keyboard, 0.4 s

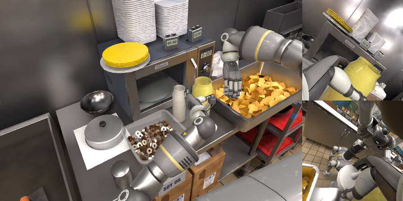R 289 488 626, 0 100 0, 1 0 -100, 61, tips 12 6 105, 18 79 105, 3 79 105, -10 74 102, -23 75 92. L 164 481 616, 61 14 78, 79 0 -62, 74, tips 12 6 104, 17 -80 105, 3 -80 105, -11 -80 102, -24 -76 92. Camera 741, -5 64 77, 100 7 0

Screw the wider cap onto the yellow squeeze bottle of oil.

R> a58 f5 s13 q18 x15 L> a2 f73 s14 e2 x15
